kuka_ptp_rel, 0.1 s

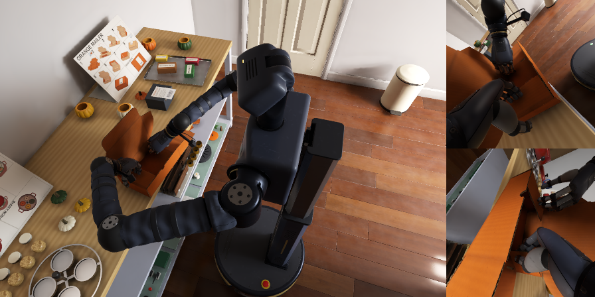R joints 49 40 -76 105 26 -46 -1, 554 -98 881, 49 -21 -85, 40 92 1, 0, tips 15 42 123, 21 55 127, 4 52 123, -12 48 121, -27 48 109. L joints 86 33 -105 80 115 -51 -62, 562 99 940, 10 11 -99, 10 99 12, 57, tips 15 -12 125, 21 -83 125, 4 -84 126, -12 -82 122, -28 -84 110. Torso joints 760. Base. Camera -7 539 1951, 20 -55 -81, -95 -30 -3

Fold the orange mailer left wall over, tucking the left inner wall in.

R: PTP_REL {A1 0.31, A2 0.10, A3 0.04, A4 0.26, A5 0.41, A6 -0.28, A7 -0.11}
L: PTP_REL {A1 -2.30, A2 -1.17, A3 2.33, A4 -5.95, A5 6.46, A6 -4.74, A7 -8.43}
L: GRIP(55.9)
L: SET_middle({middle_x 0.1, middle_y 1.2, middle_z 0.0})
SET_torso({t1 -3.0})
